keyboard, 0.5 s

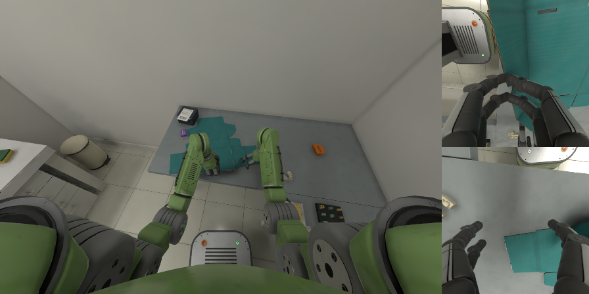R 213 739 393, 6 100 1, -100 6 3, 111, tips 19 -63 146, 18 63 147, -18 88 137, -18 -63 147. L -29 725 356, 23 97 1, 3 -2 100, 0, tips 20 -7 140, 18 -18 147, -18 -16 144, -18 -7 140. Base. Head 0 55. Camera 794, 0 82 57, 100 0 0

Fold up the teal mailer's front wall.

R> d19 r31 w48 k1 q3 z16 thumb 0 -4 0 index 0 5 -1 middle 0 -11 9 ring 0 -4 0 L> index -1 1 0
